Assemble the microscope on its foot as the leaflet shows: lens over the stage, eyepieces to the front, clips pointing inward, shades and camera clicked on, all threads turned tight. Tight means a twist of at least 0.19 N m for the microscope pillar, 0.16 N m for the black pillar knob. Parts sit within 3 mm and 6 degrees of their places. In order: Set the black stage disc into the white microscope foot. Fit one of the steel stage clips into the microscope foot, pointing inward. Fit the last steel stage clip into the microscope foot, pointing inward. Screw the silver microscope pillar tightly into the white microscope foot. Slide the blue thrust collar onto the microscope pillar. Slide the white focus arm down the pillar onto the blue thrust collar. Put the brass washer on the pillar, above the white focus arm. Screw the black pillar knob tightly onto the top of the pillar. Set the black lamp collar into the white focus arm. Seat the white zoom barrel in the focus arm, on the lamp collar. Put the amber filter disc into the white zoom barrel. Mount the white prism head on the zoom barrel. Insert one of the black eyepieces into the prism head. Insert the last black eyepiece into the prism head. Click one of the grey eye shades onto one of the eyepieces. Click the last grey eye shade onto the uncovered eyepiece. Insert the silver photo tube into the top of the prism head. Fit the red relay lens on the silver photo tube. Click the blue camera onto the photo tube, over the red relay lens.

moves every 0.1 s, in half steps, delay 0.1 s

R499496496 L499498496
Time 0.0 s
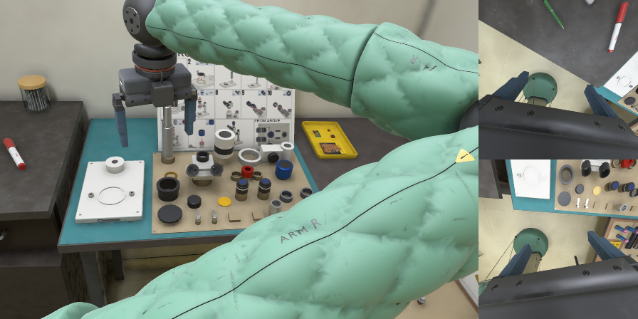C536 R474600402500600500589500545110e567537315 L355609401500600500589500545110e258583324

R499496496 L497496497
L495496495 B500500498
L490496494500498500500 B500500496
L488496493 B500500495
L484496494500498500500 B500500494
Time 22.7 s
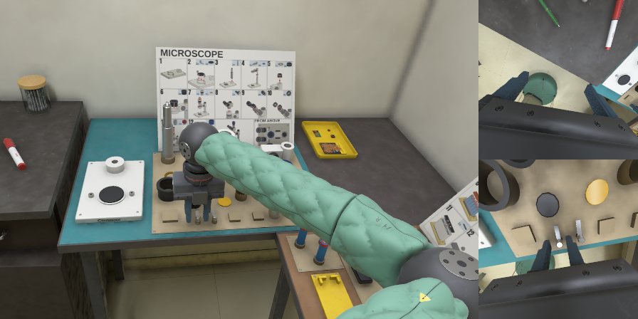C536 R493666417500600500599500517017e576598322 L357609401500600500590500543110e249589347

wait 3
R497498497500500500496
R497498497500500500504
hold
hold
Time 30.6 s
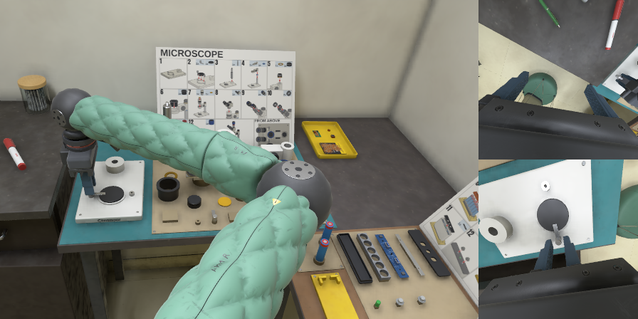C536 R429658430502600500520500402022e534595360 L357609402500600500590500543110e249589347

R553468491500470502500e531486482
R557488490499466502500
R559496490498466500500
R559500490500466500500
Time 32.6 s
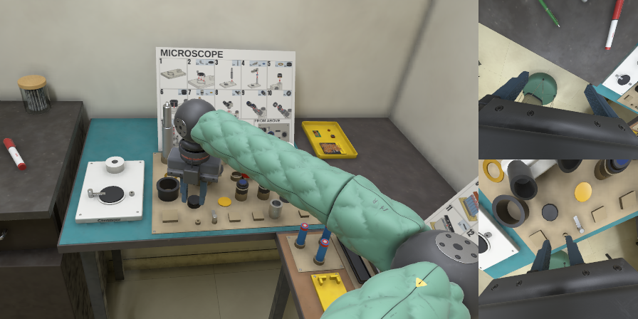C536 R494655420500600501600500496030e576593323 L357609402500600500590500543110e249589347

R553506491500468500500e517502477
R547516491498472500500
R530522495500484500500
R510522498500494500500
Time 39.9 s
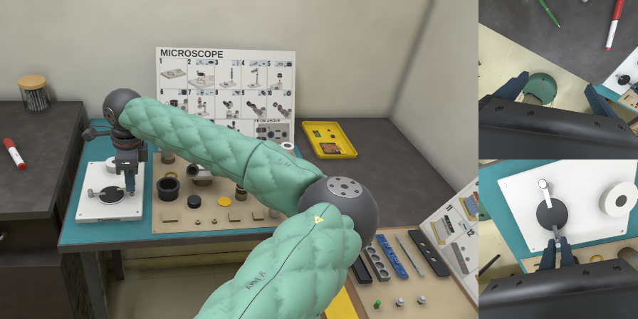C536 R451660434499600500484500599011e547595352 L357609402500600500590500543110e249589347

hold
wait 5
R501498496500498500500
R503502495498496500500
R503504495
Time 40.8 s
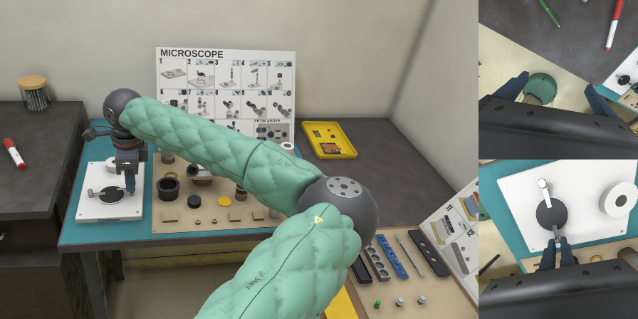C536 R451660434499600500483500598011e547595352 L357609402500600500590500543110e249589347

R501504498
R501504498
R501506498
R501506498
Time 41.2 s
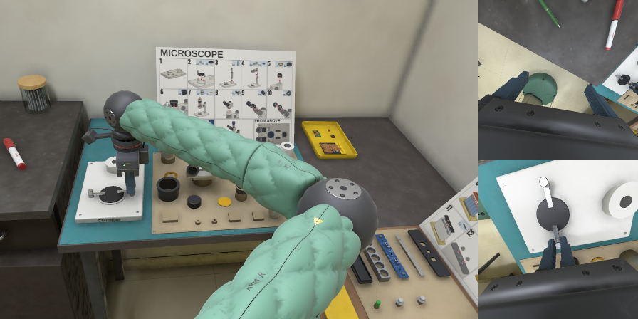C536 R451662434499600499482501598011e547596352 L357609402500600500590500543110e249589347

R501504498
hold
hold
R501498498500500500511
hold
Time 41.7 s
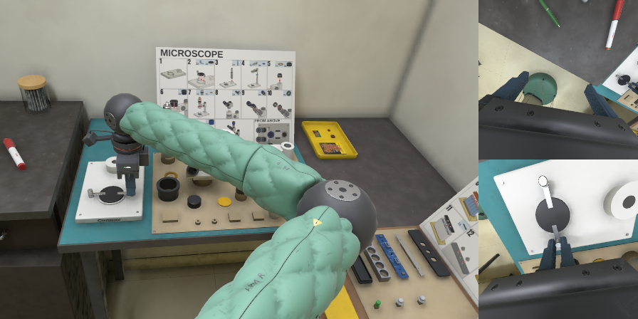C536 R451663434499600499482501598011e547597352 L357609402500600500590500543110e249589347

hold
hold
hold
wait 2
R502486500
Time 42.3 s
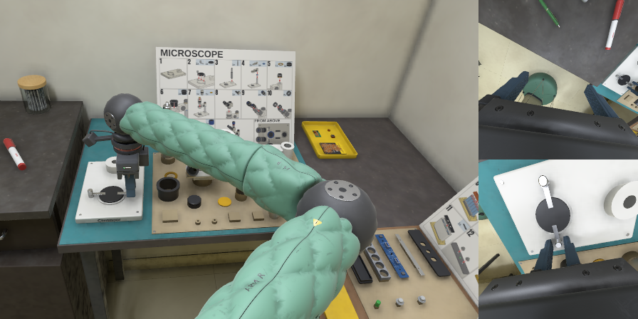C536 R451663434499600499482501598022e547597352 L357609402500600500590500543110e249589347

R502472501
R507450511500496500500e488482509
R510434524500490500518e484472512
R516420539502486500500e479470515
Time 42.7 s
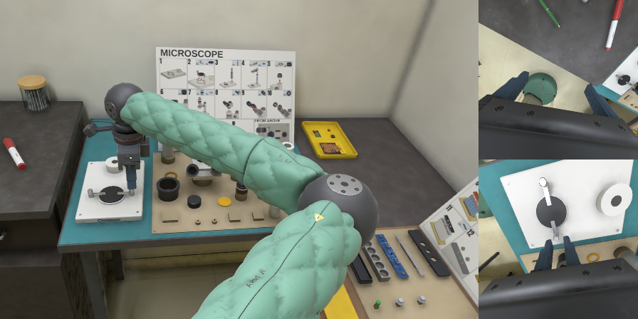C536 R452655436499600499480501598022e547594352 L357608402500600500590500543110e249589347

R520418549500484500500e472472519
R522414554500482500500e466468523
R522418554502480500500e464474523
R523418560502478500500e459468525
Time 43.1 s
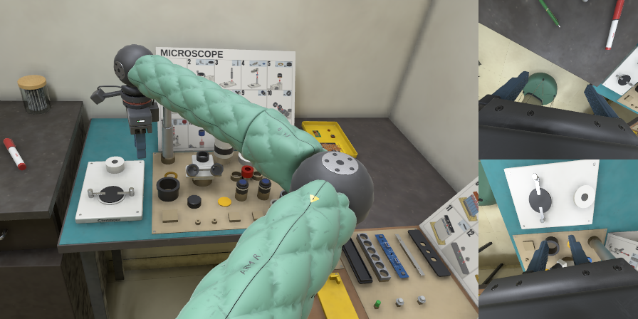C536 R457635449499600499465501594040e542584355 L357609402500600500590500543110e249588347

R525428562502478500500
R529430569502476500500
R528438571502476500500
R526450566502478500500
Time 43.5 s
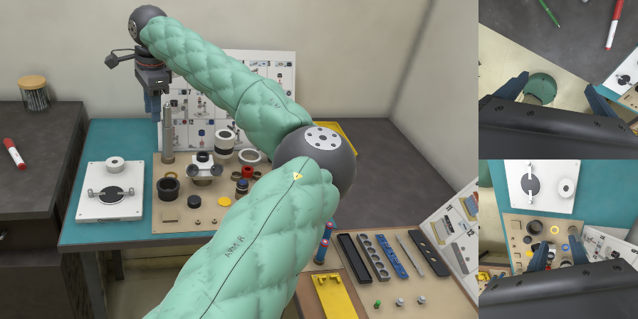C536 R462621464500600499449500586040e534578360 L357609402500600500590500543110e249589347

R524460556502480500500
R517476537502486500500e451490526
R512484524502490500500
R509496518502492500500
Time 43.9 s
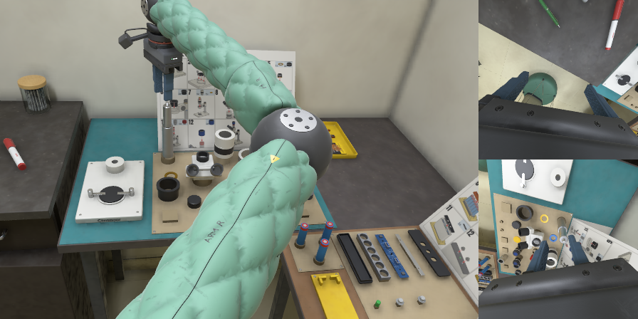C536 R466615474499600499440500580040e528575363 L357609402500600500590500543110e249589347

R511504518502494500500
R507516513
R505520503500498500500
R501514498
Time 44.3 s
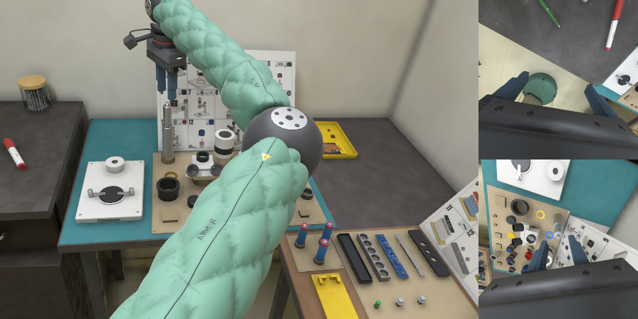C536 R467618477500600500437500577040e525575364 L357609402500600500590500543110e249589347

hold
hold
hold
hold
R501506498
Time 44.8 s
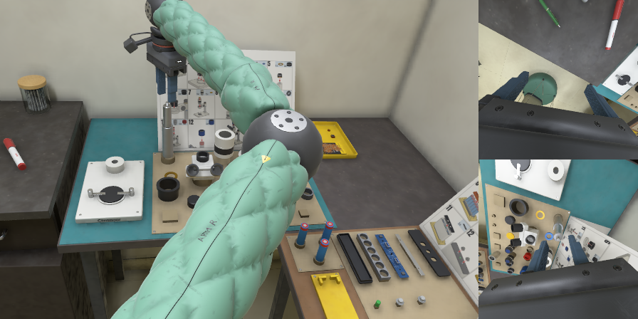C536 R467619477500600500436500577040e525576364 L357609401500600500590500543110e249589347

R501516498
R501528498
R501536496
R503542495
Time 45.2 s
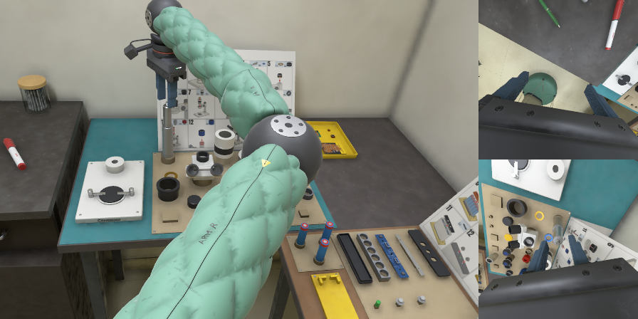C536 R467624477500600500436500577040e526578364 L357609402500600500590500543110e249589347

R503542495e487524507
R501530498
R501516498
R501508496
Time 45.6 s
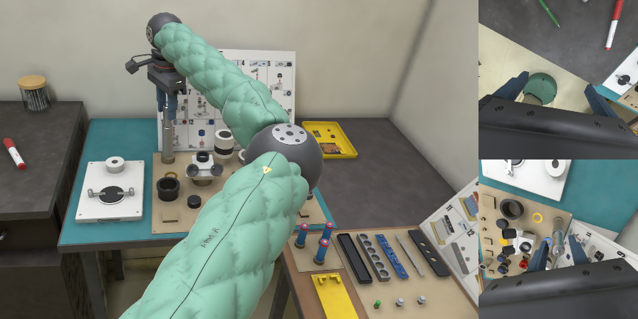C536 R467632477500600500436500577040e527582364 L357609402500600500590500543110e249589347

hold
R501498498
R501498498500500500460
hold
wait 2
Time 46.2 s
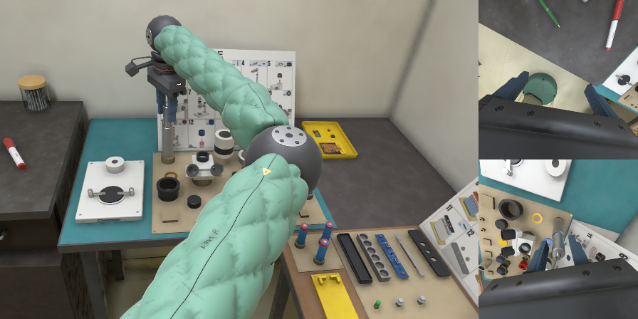C536 R467633477500600500436500577036e527583364 L357609402500600500590500543110e249589347

hold
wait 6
R503496495
hold
hold
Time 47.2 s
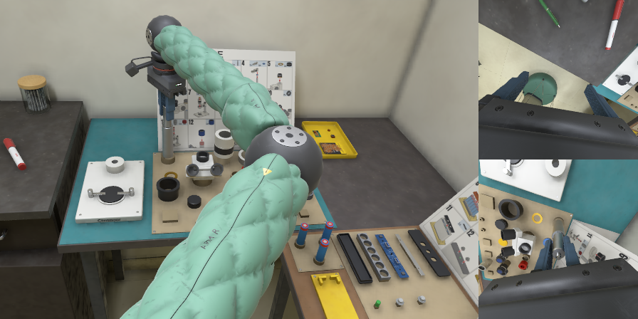C536 R467633477500600500436500577021e527583364 L357609402500600500590500543110e249589347

hold
R501484498
R499470496
R492446492500496500500
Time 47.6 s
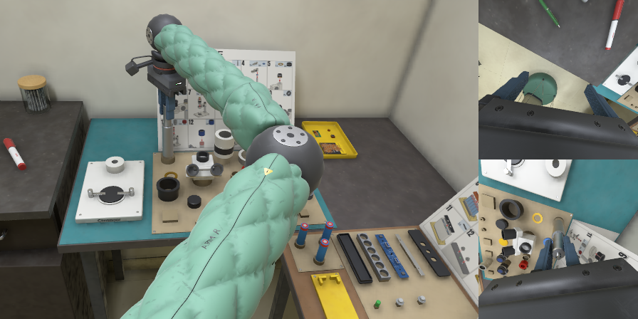C536 R467632477500600500436500577021e527583364 L357609402500600500590500543110e249589347

R482428486502490500500
R461428475502482500500e475474508
R442446465500474500500e470480511
R433470461500468500500e470496513
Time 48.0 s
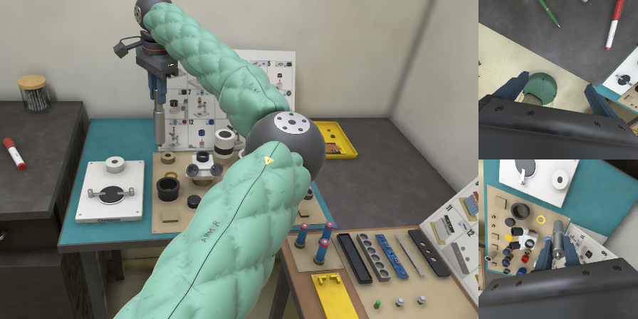C536 R460619473500600500428500570021e526577364 L357609401500600500590500543110e249589347

R430490457500466500500e474508512
R429500455498466500500e472510513
R430502457498466500500e467512516
R435508460500468500500e469514516
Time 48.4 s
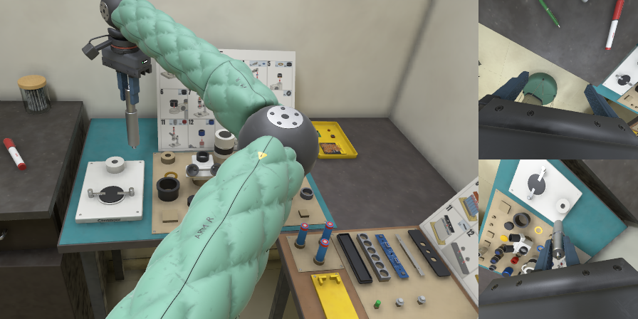C536 R442618463500600500411500546021e523575365 L357609402500600500590500543110e249589347

R446518466500474500500e474516512
R470522478500486502500
R492520492500496502500
R503510497
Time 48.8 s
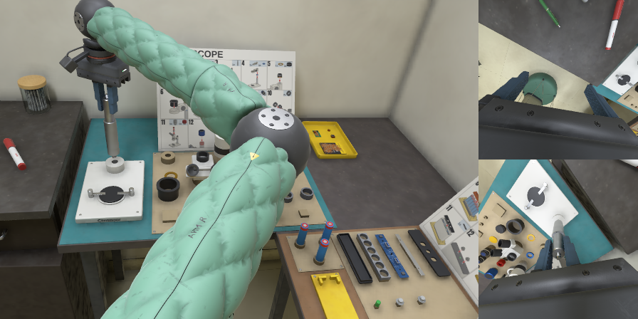C536 R434623459500600500406500535021e522578366 L357609402500600500590500543110e249589347

hold
R501494498
hold
hold
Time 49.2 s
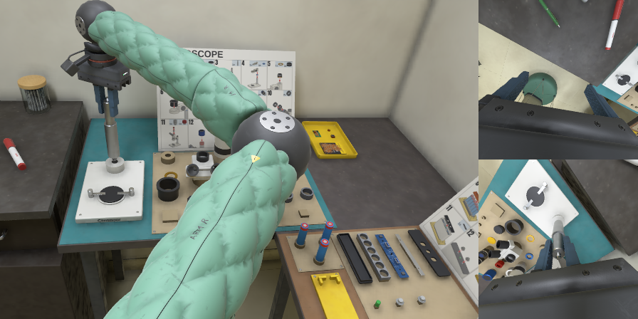C536 R434623459500600500406500535021e522578366 L357609402500600500590500543110e249589347

hold
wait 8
R503498497
R503502495
R503502495
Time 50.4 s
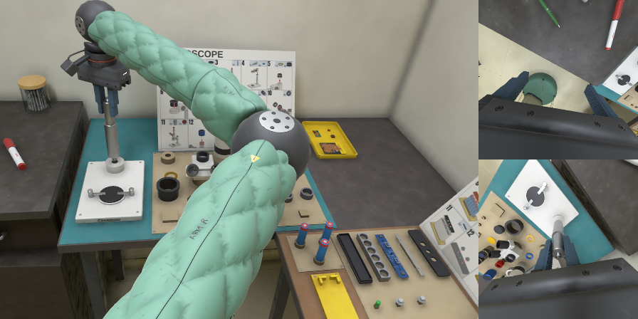C536 R435624459500600500406500535021e522579366 L357609402500600500590500543110e249589347

R501502498
R501502498
R501502498
R501502498
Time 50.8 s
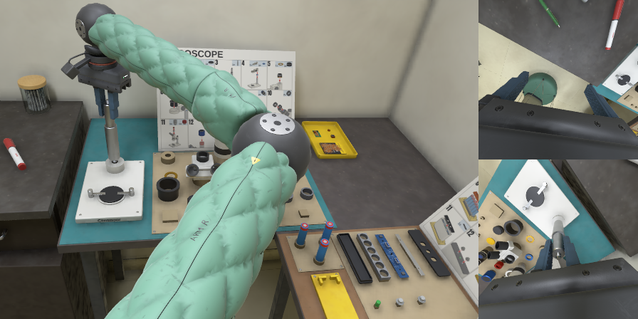C536 R435625459500600500406500535021e522579366 L357609402500600500590500543110e249589347

R501502498
R503502497
R503500497
hold
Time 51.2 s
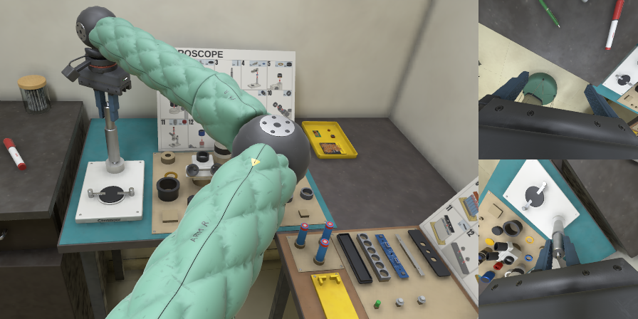C536 R435627459500600500406500535022e522580366 L357609402500600500590500543110e249589347

hold
R501498496500546500500
R501498496500592500500e483506508
R501498496500606500500
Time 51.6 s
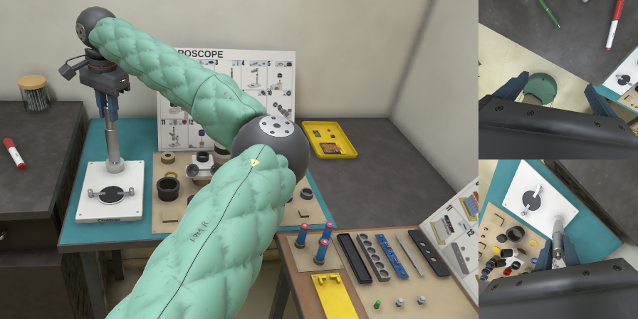C536 R434627459500600500423500564021e522580366 L357609402500600500590500543110e249589347

R501498496500610500500e482500509
R501498496500610500500
R501498496500608500500e483506508
R501498496500608500500
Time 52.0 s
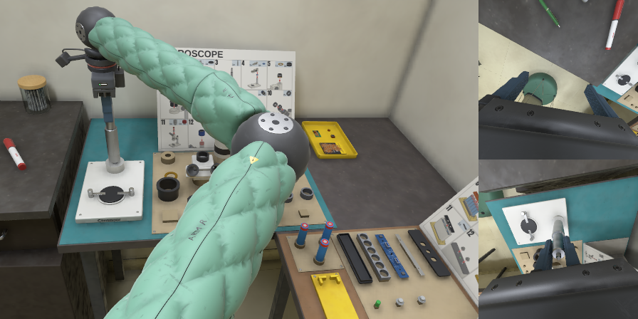C536 R434627459500600500485500599021e522579366 L357609402500600500590500543110e249589347

R499498496500610500500e482504509
R499498496500610500500
R499498496500608500500e483498506
R501498496500610500500
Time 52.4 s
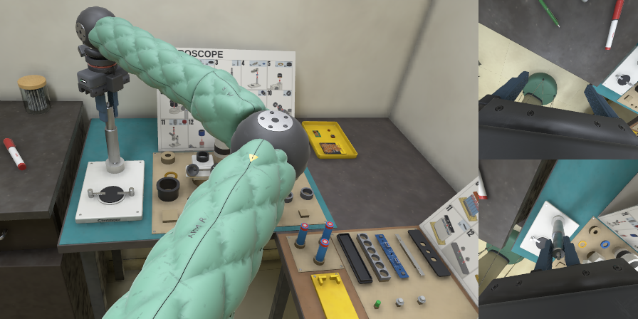C536 R434627459500600500562500578021e521578366 L357609402500600500590500543110e249589347

R499498496500610500500
R499498496500610500500e482504509
R499498496500610500500
R499498496500610500500e482502509
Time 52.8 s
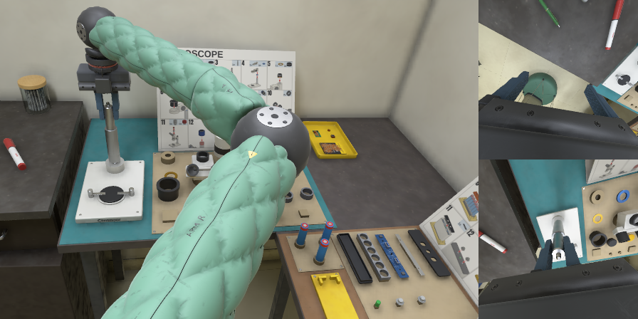C536 R435627460500600500600500497021e521576366 L357609402500600500590500543110e249589347

R499498496500610500500
R499498496500610500500e482500509
R500498498500610500500
R500498498500608500500e485502506
